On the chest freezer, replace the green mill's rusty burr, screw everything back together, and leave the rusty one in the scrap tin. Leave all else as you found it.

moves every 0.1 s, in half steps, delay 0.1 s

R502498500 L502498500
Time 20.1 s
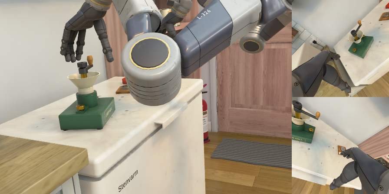C515 R520535548500600500418500557096t515488623i521606624m504606625r487607622l472604602e603531548 L469523449500600500583500444096t515512623i521394624m504394625r487393622l472396602e508520375

R502504500 L502504500
R502518500e500518500 L502518500e500518502
R504534501e500536500 L504534499e500536502
R502546500e501546498 L504546499e500546502
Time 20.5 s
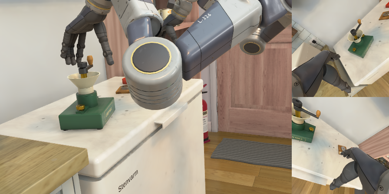C515 R520537548500600500418500557096t515488623i521606624m504606625r487607622l472604602e603533548 L469525449500600500583500444096t515512623i521394624m504394625r487393622l472396602e508522375

R502548500e501546498 L502546500e502546501
R502544500e502542500 L502542500e500542500
R504538499e500540500 L502538500e498538500
R504530499e496536501 L504532501e497534503
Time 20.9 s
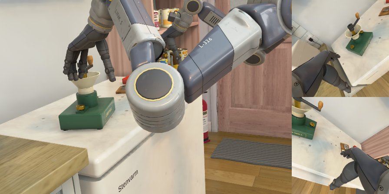C515 R520549548500600500418500557096t515488623i521606624m504606625r487607622l472604602e603543547 L469537449500600500583500444096t515512623i521394624m504394625r487393622l472396602e509532375

R502518500e493524504 L504518501e493524504
L502504500
hold
hold
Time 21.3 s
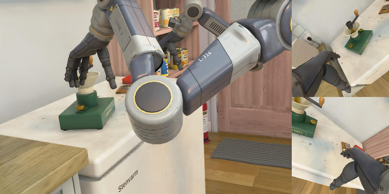C515 R520552548500600500418500557096t515488623i521606624m504606625r487607622l472604602e603548548 L469540449500600500583500444096t515512623i521394624m504394625r487393622l472396602e508537375

hold
hold
B502497504
B507490515
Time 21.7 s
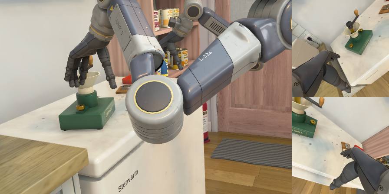C515 R520552548500600500418500557096t515488623i521606624m504606625r487607622l472604602e603548548 L469540449500600500583500444096t515512623i521394624m504394625r487393622l472396602e508537375

B515479530
B523469544
B530461556
B534456564
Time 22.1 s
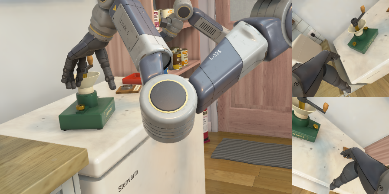C515 R511552549500600500413500549096t515488623i521606624m504606625r487607622l472604602e593548556 L469540446500600500587500451096t515512623i521394624m504394625r487393622l472396602e513537377

B536453569
B536453569
B535456565
B531461558
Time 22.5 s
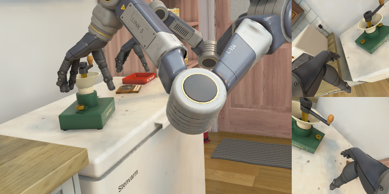C515 R484552551500600500404500528096t515488623i521606624m504606625r487607622l472604602e566548574 L467540442500600500596500472096t515512623i521394624m504394625r487393622l472396602e525537382

B525468548
B517477535
B509487519
hold
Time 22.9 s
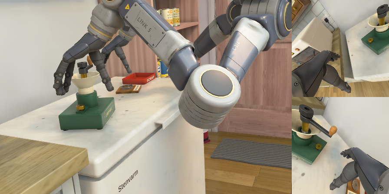C515 R469553549501600500401501515096t515488623i521606624m504606625r487607622l472604602e544548584 L466541438500600500599500485096t515512623i521394624m504394625r487393622l472396602e533537387

hold
hold
hold
hold
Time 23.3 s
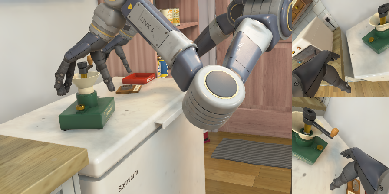C515 R469552548500600500401500515096t515488623i521606624m504606625r487607622l472604602e543548584 L467540437500600500599500485096t515512623i521394624m504394625r487393622l472396602e533537387

hold
hold
hold
hold
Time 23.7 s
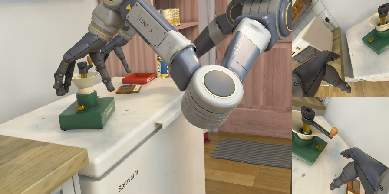C515 R469552548500600500401500515096t515488623i521606624m504606625r487607622l472604602e543548584 L466541438500600500599500485096t515512623i521394624m504394625r487393622l472396602e533537388

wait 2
Li501500500r500507501l500501501
Li502500500m501500500r500533498l502518507
Lm502500500r502561474l505549500
Li502500500r502555453l507562474
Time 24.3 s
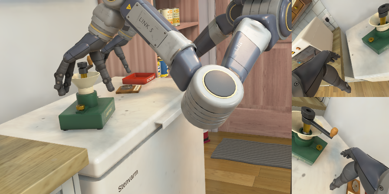C515 R469552548500600500401500515096t515488623i521606624m504606625r487607622l472604602e543548584 L466540437500600500599500485096t515512623i522395624m504394625r487405623l472400605e533537388

Lr504530452l505543454
Lr502505472
Lr500501488l501500480
Lr500500495
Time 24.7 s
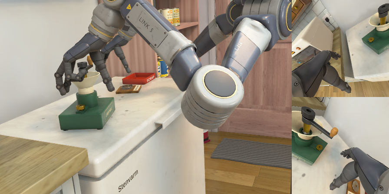C515 R469552548500600500401500515096t515488623i521606624m504606625r487607622l472604602e543548584 L466540437500600500599500485096t515512623i524395624m506394625r490460572l478461567e533537388

Ll501500496
Ri501500500r500494501l500499500 Ll500500498
Ri502500500m501500500r500467498l502482507
Rm502500500r502438474l505451500
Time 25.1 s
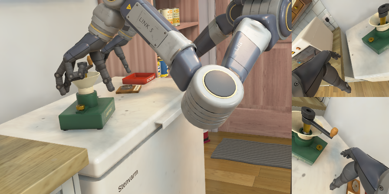C515 R469552548500600500401500515096t515488623i521606624m504606625r487605622l472604602e543548584 L466540437500600500599500485096t515512623i524395624m506394625r490460567l479461560e533537388

Ri502500500m502500500r502445453l507438474
Rr503470452l505457455
Rl503484459
Rl500499480
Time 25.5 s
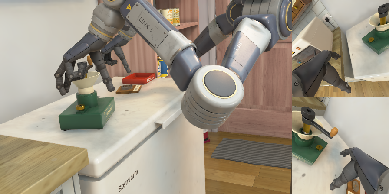C515 R469552548500600500401500515096t515488623i524605624m506606625r490541579l478539581e543548584 L466540437500600500599500485096t515512623i524395624m506394625r490460567l479461560e533537388

hold
Rr500500498l501500498 L499496513t500493501i500510501m500508500
Rl501501499 L494490534500504500500t500488501i500515501m500512500
Rr500500498 L488484559500506500500t500488501i500513500m500512500
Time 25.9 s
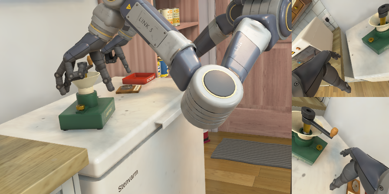C515 R469552548500600500401500515096t515488623i524605624m506606625r490540569l478538561e543548584 L466540438500600500599500485096t515511623i524397625m506396625r490460567l479461560e532537388

Rr500500498 L483478581500506500500t500487500i500511500m500512500
L480476594500508500500t500488500i500512500m500512500
Rr500500498 L479476596500510500500t500487500i500511500m500512500e443460551
L479476596500510502500t500495500i500505500m500510500
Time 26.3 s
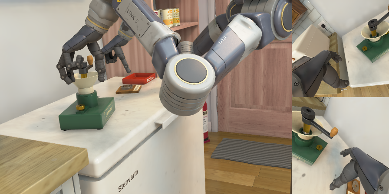C515 R469552548500600500401500515096t515488623i524605624m506606625r490540567l479539560e543548584 L463537452501600500598499481070t515496624i524413625m506410625r490460567l479461560e521532397

L479474596500508502500t500496500i500503500m500505500
L479474596500508502500t500497500m500503500
L481474596500508502500t500496500
L481476596500508500500t500492499i500505499m500505499r500500499l500500499e466462570
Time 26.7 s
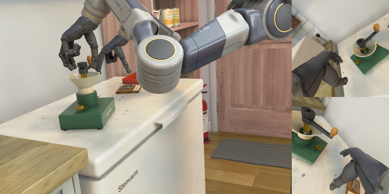C515 R469552548500600500401500515096t515488623i524605624m506606625r490540566l479539560e543548584 L456531476500600500596500473051t515487624i524422625m506421625r490460567l479461560e510523410

L478476594500510500500t500499500i500501500m501500500l501500500
L479476590500510502500i500499500
L485480578500508502500
L488490561500506502500
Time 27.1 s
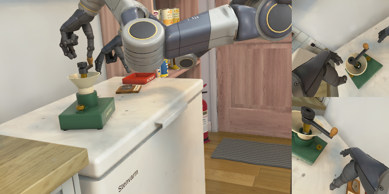C515 R469552548500600500401500515096t515488623i524605624m506606625r490540566l479539560e543548584 L451526497501600499594499466045t515483624i524424625m507423625r490460566l479461559e504515427

L493510539
L497518519
L499512504
hold
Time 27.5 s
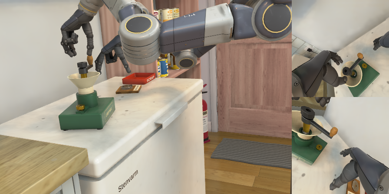C515 R469552549500600500401500515096t515488623i524605624m506606625r490540566l479539560e543548584 L449527507500600499593500464047t515484624i524422625m507422625r490460566l479461559e502514435

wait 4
L504498499
hold
hold
L503516497
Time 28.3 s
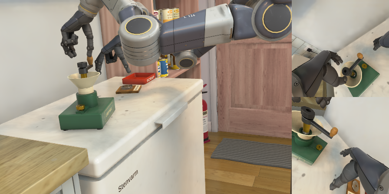C515 R469552548500600500401500515096t515488623i524605624m506606625r490540566l479539560e543548584 L449527507500600500593500464047t515484624i524422625m507422625r490460566l479461559e502514435

L505532497e503520489
L503538497502500500500e503522489
L502532500e503520495
L502520500e501510498
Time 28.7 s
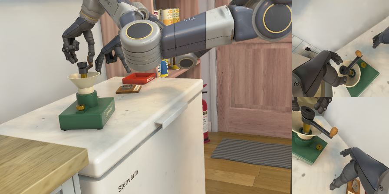C515 R469552548500600500401500515096t515488623i524605624m506606625r490540566l479539560e543548584 L450533507500600500593500464047t515484624i524422625m507422625r490460566l479461559e503518433

Le501504498
L504498499
hold
L502498500500506500500t500496500i500504500m500504500
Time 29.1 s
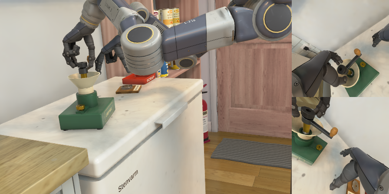C515 R469552548500600500401500515096t515488623i524605624m506606625r490540566l479539560e543548584 L450536507500600500593500464047t515484624i524422625m507422625r490460566l479461559e503519432

L502500500500538500500t500495500i500505500m500505500
L501502498500570500500t500495500i500505500m500505500
L501502496500584500500t500496500i500505500m500505500
L501498498500580502500t500496500i500505500m500505500
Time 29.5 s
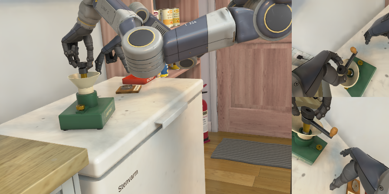C515 R469552549500600500401500515096t515488623i524605624m506606625r490540566l479539560e543548584 L450536507501600500580500440039t515480624i524427625m507426625r490460566l479461559e504521430

L502498500500550502500t500496500i500505500m500505500
L504498501500518502500t500496500i500505500m500505500
Lt500496500i500505500m500505500
L504498499500492500500t500501500i500505500m500501500
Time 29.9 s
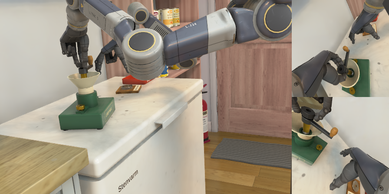C515 R469552548500600500401500515096t515488623i524605624m506606625r490540566l479539560e543548584 L449536507500600500551500414029t515477625i524433625m507432625r490460566l479461559e504522431

L504500499500456498500t501495499i499502500m500503499e500494492
L503500497500418498500t501486497i499505498m499506497r500500498l500500498
L501500498500398500500t503479494i499507497m499510496r500500497
L501500498500394500500t502480494i499509497m499511496l500500497
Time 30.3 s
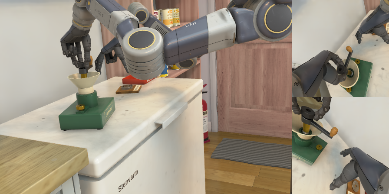C515 R469552549500600500401500515096t515488623i524605624m506606625r490540566l479539560e543548584 L450536507501600500575500434027t515475624i524434626m507433626r490460565l479461559e504521429

L501498498500392500500t502480494i498510497m500512496r500500497e490470560
L501498498498396500500t501484496i498509498m500511497r500500497l501499498
L501498498498432500500t501488497i499507498m500509497l501499498
Lt501487497m499509497r500500497l500499498
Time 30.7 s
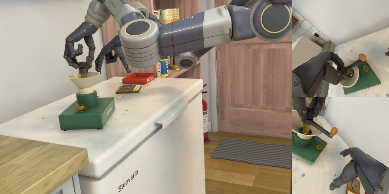C515 R469552549500600500401500515096t515488623i524605624m506606625r490540566l479539560e543548584 L450536507500600500600500508025t515474624i524434625m507433625r490460562l479460556e502516441

L503498497500496500500l500500498
Lt501485496r500499497l500500498
L503498497t501483495i498508498m499510496l500499498
Lt501486496i498507498m500509497l500500499
